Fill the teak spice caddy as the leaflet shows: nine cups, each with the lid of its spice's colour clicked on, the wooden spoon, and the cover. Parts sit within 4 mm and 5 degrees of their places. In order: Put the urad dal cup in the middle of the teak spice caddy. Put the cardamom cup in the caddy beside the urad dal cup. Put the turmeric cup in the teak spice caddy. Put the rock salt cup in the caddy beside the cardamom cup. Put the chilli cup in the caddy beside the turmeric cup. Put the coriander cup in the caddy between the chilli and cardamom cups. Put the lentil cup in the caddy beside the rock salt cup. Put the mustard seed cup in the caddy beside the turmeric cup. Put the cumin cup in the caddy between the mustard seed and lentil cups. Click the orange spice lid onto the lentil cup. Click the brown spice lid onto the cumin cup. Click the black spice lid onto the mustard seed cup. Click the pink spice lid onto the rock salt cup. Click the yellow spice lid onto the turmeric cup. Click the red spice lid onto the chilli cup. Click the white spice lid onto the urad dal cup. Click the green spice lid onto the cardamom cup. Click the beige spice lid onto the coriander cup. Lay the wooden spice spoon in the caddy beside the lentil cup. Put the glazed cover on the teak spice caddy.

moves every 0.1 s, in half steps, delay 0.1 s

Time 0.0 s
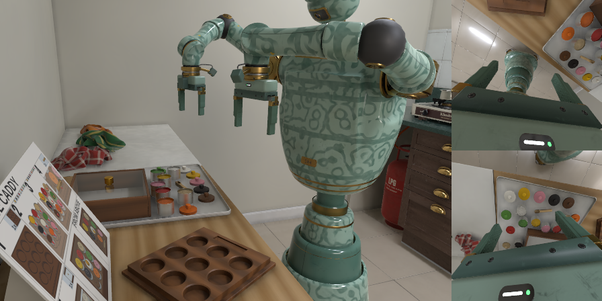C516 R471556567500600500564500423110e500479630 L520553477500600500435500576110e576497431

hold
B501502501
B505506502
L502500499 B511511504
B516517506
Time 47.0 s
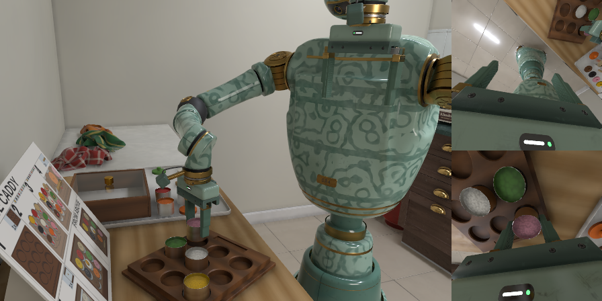C516 R485609444500600500438500578049e477548516 L561524413500600500430500571110e624483379

R503518501
R500514500
R500512500
R501508502
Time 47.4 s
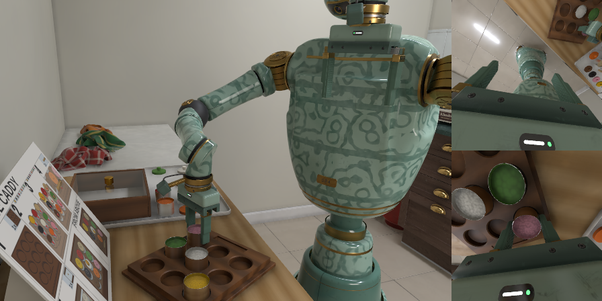C516 R485613444500600500438500578049e478550515 L561524413500600500430500571110e624483379

R501504502
hold
hold
R500500500501500502510
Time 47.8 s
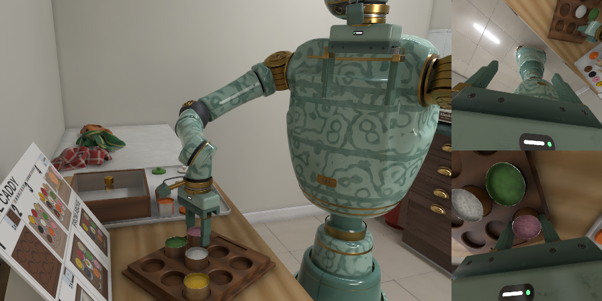C516 R485614444500600500438500578049e478550516 L561524413500600500430500571110e624483379

R500500500501500502509
R500500500500500500500
hold
R501488502
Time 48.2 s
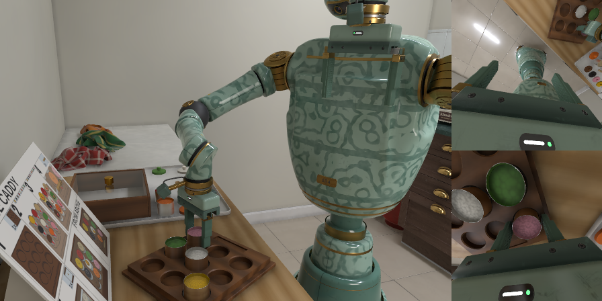C516 R485614444500600500438500578058e478550515 L561524413500600500430500571110e624483379

R501470502
R499448503
R497430506497500504500
R488428524497500506500
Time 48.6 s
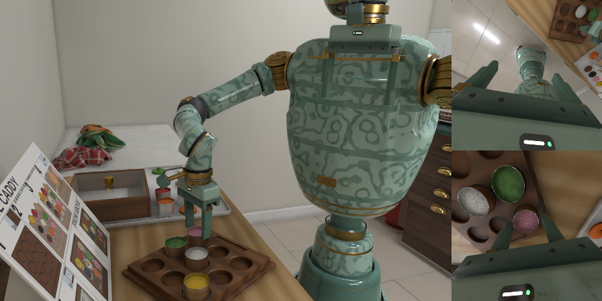C516 R485607444500600500438500578058e476547516 L561524413500600500430500571110e624483379

R475440554495500507500
R463460579493500508512
R456480592491500509500
R454494597494500510500
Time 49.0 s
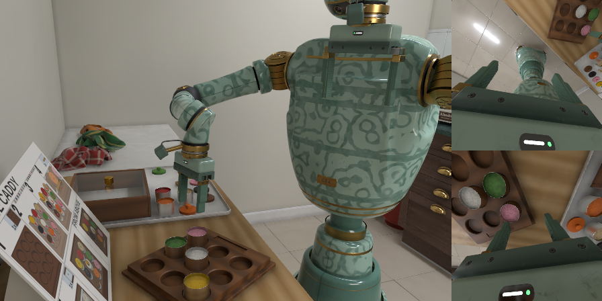C516 R478596459492600494438500578070e471540533 L561524413500600500430500571110e624483379

R455498599494500510500
R456498596494500510500
R456500596493500508500
R456500596493500508500
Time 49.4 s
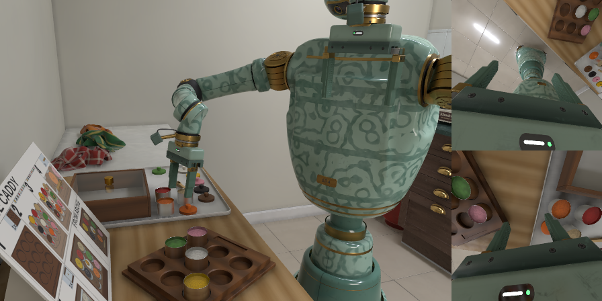C516 R470595476486598489438500578070e471537551 L561524413500600500430500571110e624483379

R456502596494500510500
R458506595494500510500
R457516593492500511500
R461524584493500508500
